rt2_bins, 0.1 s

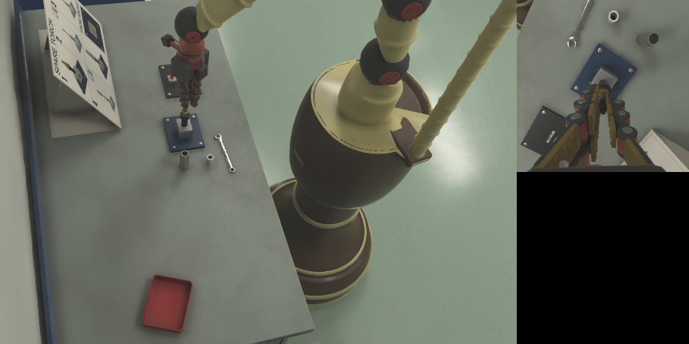R 510 -164 162, 0 0 -100, 90 44 0, 8. Base. Camera 932 759 1432, -33 -43 -84, -90 42 14

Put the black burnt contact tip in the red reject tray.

0 127 127 128 128 128 168 255 128 128 128
